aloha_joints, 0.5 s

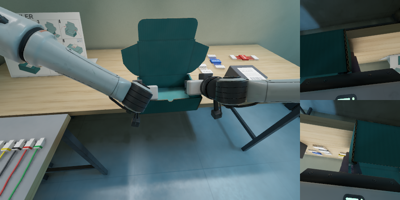R joints 102 48 -113 123 -151 62 -89, 584 -169 824, 83 9 -56, -11 99 0, 9. L joints 115 11 -125 113 -131 73 -57, 554 59 802, 78 8 -62, -11 99 0, 9. Torso joints 190. Base. Head 1 46. Camera 150 1 1160, 70 1 -72, 2 -100 0
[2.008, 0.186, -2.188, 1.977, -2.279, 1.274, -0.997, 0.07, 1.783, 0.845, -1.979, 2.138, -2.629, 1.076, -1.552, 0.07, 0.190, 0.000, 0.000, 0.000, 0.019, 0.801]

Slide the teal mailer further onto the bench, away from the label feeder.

[2.001, 0.183, -2.197, 1.977, -2.292, 1.268, -0.997, 0.06, 1.700, 0.830, -1.995, 2.105, -2.737, 1.062, -1.495, 0.06, 0.189, 0.000, 0.000, 0.000, 0.021, 0.799]
